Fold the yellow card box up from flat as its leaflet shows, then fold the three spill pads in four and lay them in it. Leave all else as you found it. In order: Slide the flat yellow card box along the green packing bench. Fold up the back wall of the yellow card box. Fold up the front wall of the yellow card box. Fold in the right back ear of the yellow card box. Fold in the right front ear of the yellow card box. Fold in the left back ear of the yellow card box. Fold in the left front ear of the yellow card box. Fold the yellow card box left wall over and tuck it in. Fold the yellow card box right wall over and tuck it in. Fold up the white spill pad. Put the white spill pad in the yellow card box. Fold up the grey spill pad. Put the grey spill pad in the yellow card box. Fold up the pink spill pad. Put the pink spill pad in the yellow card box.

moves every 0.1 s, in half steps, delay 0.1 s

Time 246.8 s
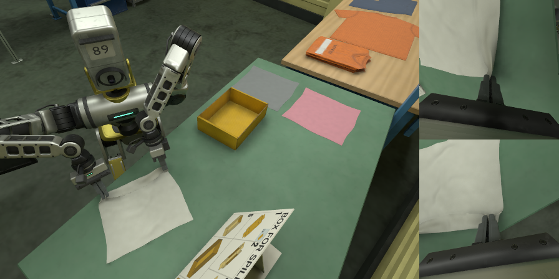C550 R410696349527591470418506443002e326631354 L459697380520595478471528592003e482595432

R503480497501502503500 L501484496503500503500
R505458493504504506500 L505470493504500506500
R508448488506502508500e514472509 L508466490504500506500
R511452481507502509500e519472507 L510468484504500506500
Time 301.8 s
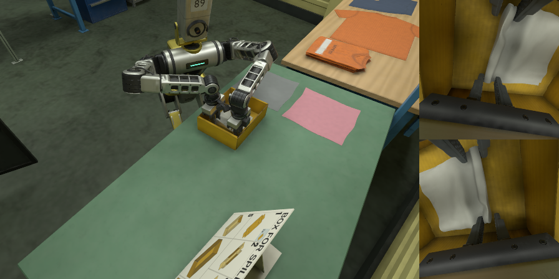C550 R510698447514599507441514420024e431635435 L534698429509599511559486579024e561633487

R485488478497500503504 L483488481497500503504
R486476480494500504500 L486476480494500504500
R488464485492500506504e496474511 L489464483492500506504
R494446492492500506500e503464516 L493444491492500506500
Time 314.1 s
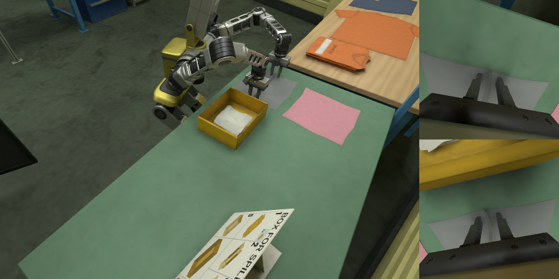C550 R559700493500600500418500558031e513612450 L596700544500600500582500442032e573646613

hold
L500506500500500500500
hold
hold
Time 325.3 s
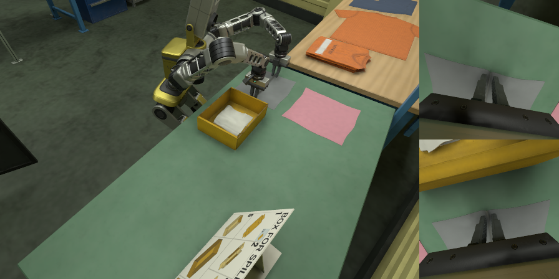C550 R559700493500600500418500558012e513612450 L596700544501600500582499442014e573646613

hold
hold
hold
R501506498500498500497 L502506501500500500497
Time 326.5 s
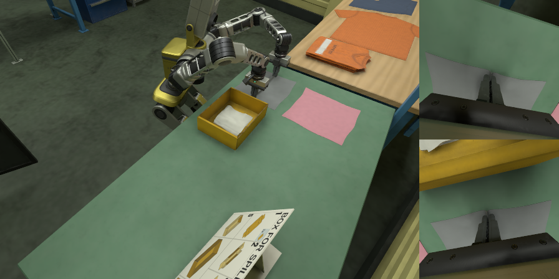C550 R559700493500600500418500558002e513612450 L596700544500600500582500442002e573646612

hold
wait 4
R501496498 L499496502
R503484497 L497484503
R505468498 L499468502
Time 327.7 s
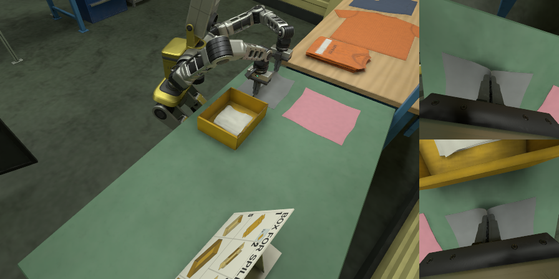C550 R561690493500600500418500557002e510610449 L597690545500600500582500443002e572643612

R532436494499490502500e500492513 L516436503501492498500
R542436494499488502500 L521436505501488498500
R554436491498486499500 L527436507500484500500
R565442489500482500500 L532438507500482500500e495470479
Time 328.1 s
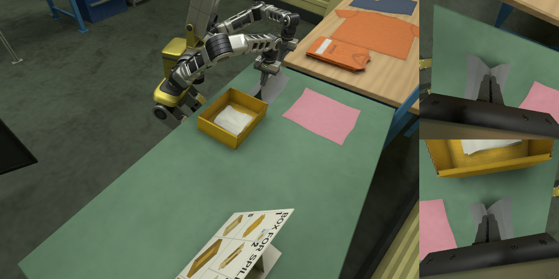C550 R569676491500600500414500551002e510609451 L601676546500600500586499449002e571638610

R574446488500480500500 L535444508502480501500e493468476
R582454489500478500500 L540454508502478501500e499478474
R589460489499476497500 L542462508500478500500e500484475
R584474489499478497500 L540474508500478500500e498484476
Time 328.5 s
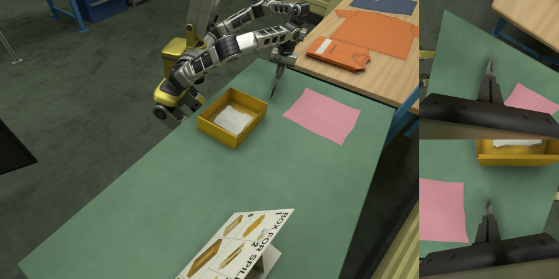C550 R585665489499600500407499537002e518613457 L608665547500600500593500463002e570632605

R575482492499482497500 L534484506501480498500e495482479
R560488493500486500500 L527490503501484498500e495486485
R540496495500490500500 L518496502500490500500
R529500497499494497500 L510500501500494500500
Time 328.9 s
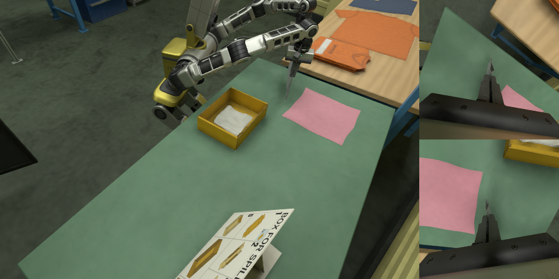C550 R599661487499600500403499525002e530623470 L615661548500600500597500476002e570629601

R527500495499494497500 L508502501500494500500
R520500498500494500500e532564577 L510502501
R508502501500496500500e523556567 L508502501500496500500
Re508526532
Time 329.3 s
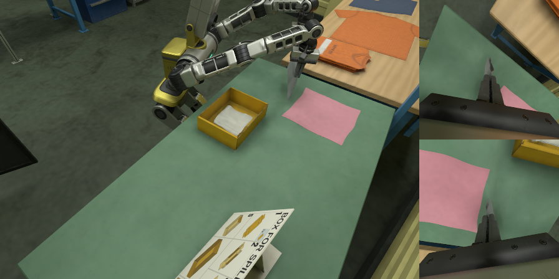C550 R604662487500600500402500520002e537633482 L617662549500600500598500479002e570629599

hold
R500500500
hold
hold
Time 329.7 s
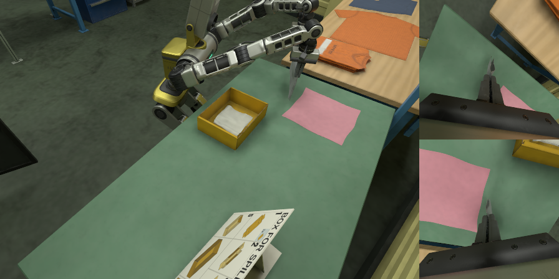C550 R604662487500600500402500520002e538637487 L617661548500600500598500480002e570629599

hold
hold
hold
hold
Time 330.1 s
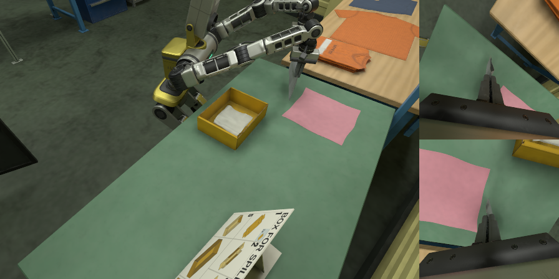C550 R604662487500600500402500520002e538637487 L617661549500600500598500480002e570629599

hold
hold
hold
hold
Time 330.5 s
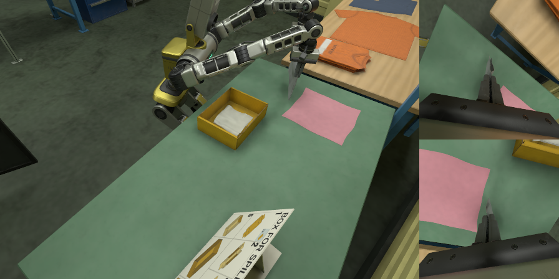C550 R604662487500600500402500520002e538637487 L617661549500600500598500480002e570629599

hold
R505508498e490478462 L497510501
R501518498e481452428 L496520501
R491524501499500497500 L491528501499500497500
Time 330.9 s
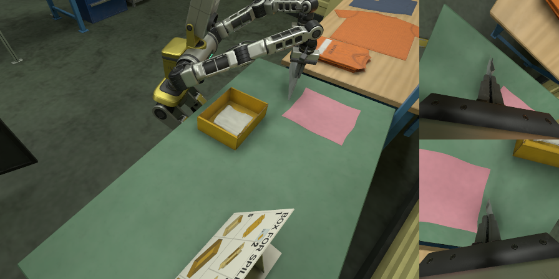C550 R604663487500600500402500520002e537635484 L617663549500600500598500480002e570629599

R484530503499500496500 L486528504499500496500
R479530505500498494500 L479530505498500493500
R473532505499498491500 L473532505498500493500
R465534509499500491500 L466534507499500491500
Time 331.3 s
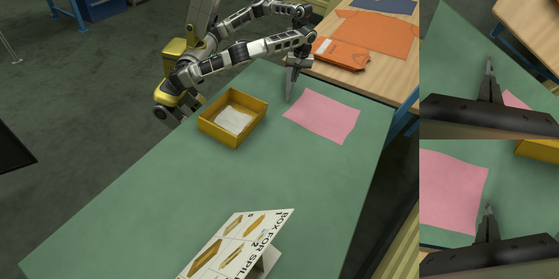C550 R601669487504600499402504520002e531625468 L613669549504600499598496479002e570631605

R461538509499500491500 L461536508498500489500
R454544509498500489500 L454542509498500489500
R447548511496498486500e456466463 L450546510496498488500
R443550512496498486500 L445550510496498488500
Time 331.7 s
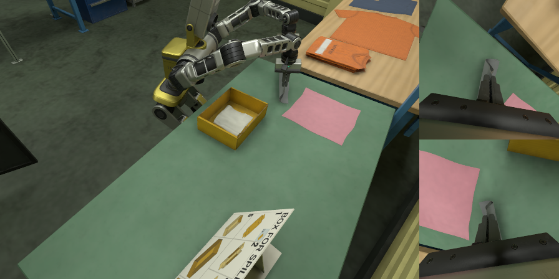C550 R592678490512599497403513521002e523618457 L604678551512599498597488480002e567634615

R443552512498500489500 L445550512498500487500
R443550512498500489500 L445550512498502487500
R445548510498498487500 L445546510498500487500e481512536
R450544510498498489500 L449544512498500489500e483510530
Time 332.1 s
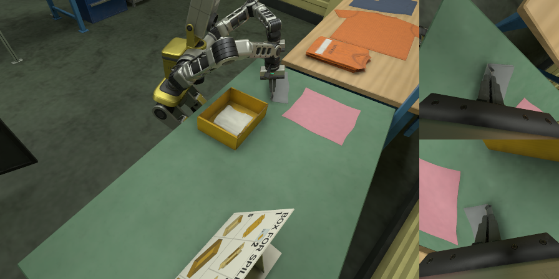C550 R580688492522597495405523520002e515613452 L593688554522597496595477480002e564639625

R452540509497500490500 L454538509497500490500
R459534509497500490500 L461534508497500490500
R466526507499500491500 L466526507499500491500
R475518504500500494500 L475518504
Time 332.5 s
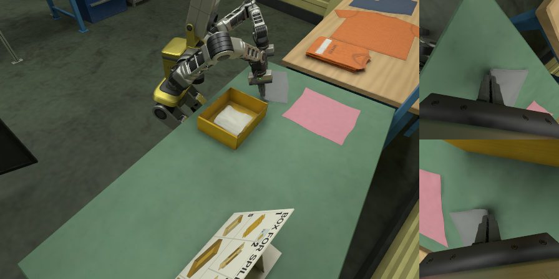C550 R570696494530595494407531519002e510608452 L583696555530595494593469481002e561641631

R484512503499500497500 L484512503499500497500
R493506502 L493506502
R497502501
hold
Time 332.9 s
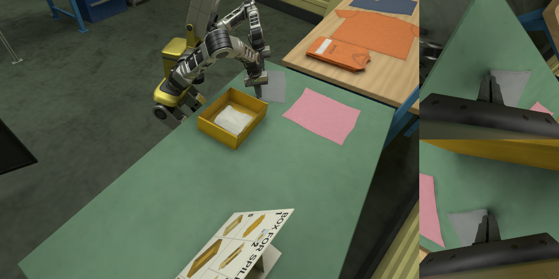C550 R567698495532595493407532519002e509607454 L580698556532594493593467481002e560643632

hold
R498498499500500500514 L497498501501500498514
R496496501501500498520 L496496501501500498520
R490494503 L490494503500500500500
R484494503500500500504e487490506 L483494505499500502504
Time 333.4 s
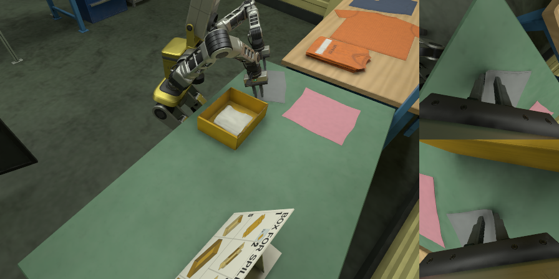C550 R567698495532594494407533519022e509606453 L580698556533594493592467481022e560642632

R477490505501500504500 L475490504501500504500
R470484506500500511506 L471484505503500510506
R473466505503500516500 L475466504503500516500
R482448504503500520508 L482450504503500520508
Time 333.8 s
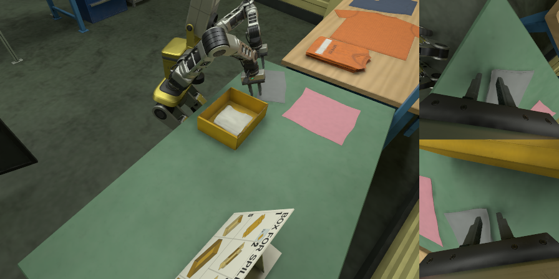C550 R562696496529596494406530519032e506605453 L575696557529595494593470481032e559642633

R496436501505500523500 L496436501505500521500
R509430499505500523508 L509428499505500523508e501468479
R525434496505500523500 L525434496505500523500e505468474
R532446494503500520500 L532448492505500521500
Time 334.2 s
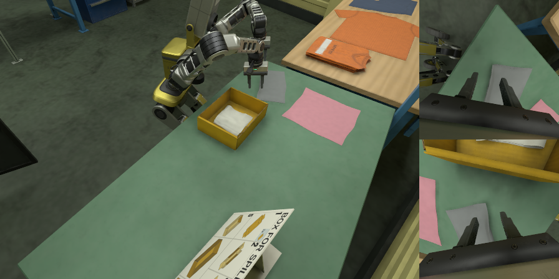C550 R561683496514599497403514520048e505607449 L574683558514599497597486480048e559637631

R525472496504500514500 L524472493504500514500
hold
R500500500
hold
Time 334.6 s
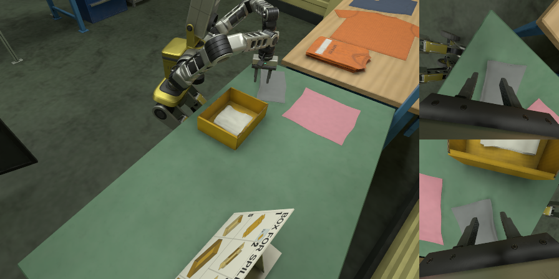C550 R565676495503600500402503520048e509609450 L578676556503600499598496480048e561633626

L502500501
hold
R499500502498494499500 L510500495500494500500
R499500504498480499500 L526500488500480500500
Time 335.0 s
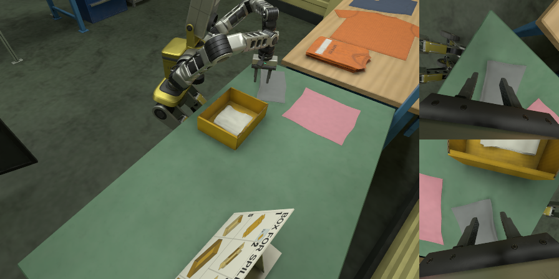C550 R565676495504600499402504520048e509609450 L579676557504600499598496480048e560634626

R497502508498470499500 L536502481500470500500
R497502509497468501500e505500504 L538502477500468500500
R496502511496468501503 L536502477499468502500
R497502514496468501500 L535502478499468502500
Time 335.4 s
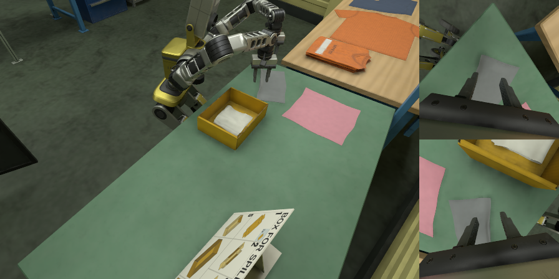C550 R565676497504600498400504499048e510609450 L586676552503600500600497501048e563632621

R499502515497468501500 L533504478500468500500
R501502515498468499500 L531504477498468499500
R502502518498468499500 L530504476498468499503
R503504520497468501500 L529504478499468502500
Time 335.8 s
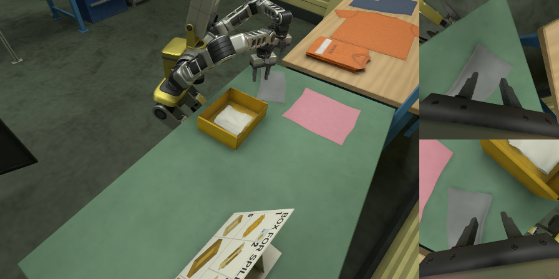C550 R565676500505600497403504475051e512610450 L593676548503600500597498525051e566631615

R504504518497468501500 L527506478499468502500
R504504518496468499500 L525506477500468500500
R504504518496468499500 L521506476500466500500e506490470
R505506521497468501500 L521506476500468500500
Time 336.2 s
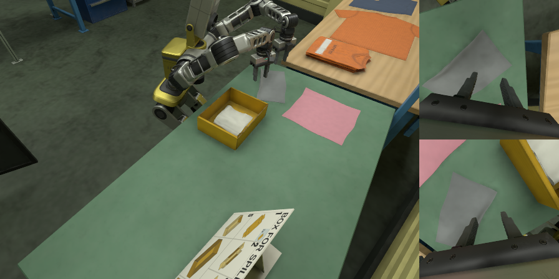C550 R565677504506600496412503452051e515612452 L598678543502600501588498547051e568630609

R508506520497468501503 L521506478500468500500
R509506522497468501500e513506517 L519508477499468502500
R509506522498468499500 L516508478497468501503
R509506522498468499500 L514508477498468499500
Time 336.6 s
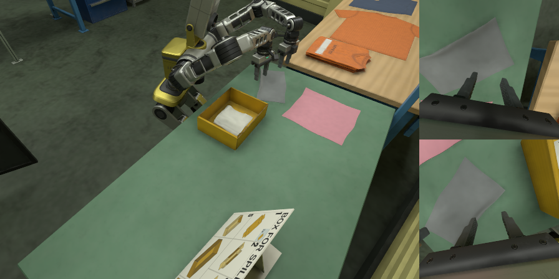C550 R567678509506600495426501433054e518614455 L603679538500600500574499567051e570629602

R511506523498468499500 L512508477500468500500
R512510521497468501500 L511510476500468500500
R512514526497468501500 L509514474500468500500
R513520528500468500500 L506518470500468500500
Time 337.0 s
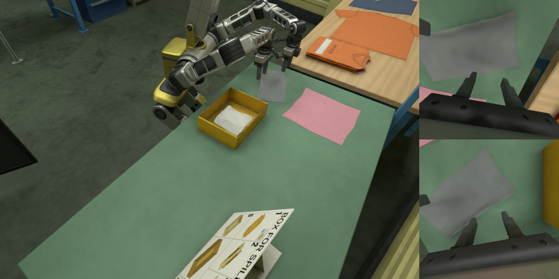C550 R569680513507600495444500417054e522616458 L605681533500600500556500583054e571629597

R515526531501468498500 L502524465500468500500
R518532532501468498500 L498528463500468500503
R519534536500468500500 L495530460500468500500
R519536536500468500500e524524530 L495532460500468500500
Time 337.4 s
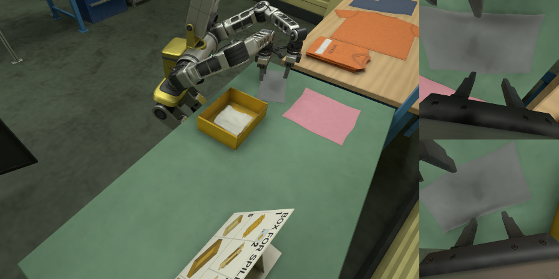C550 R573686520508600497466500406054e527621462 L605686525500600500534500594057e572630590

R513528528500474500500e517516523 L494526468498476499500e501500473
R508514513 L497512484498488499500
hold
R500500500
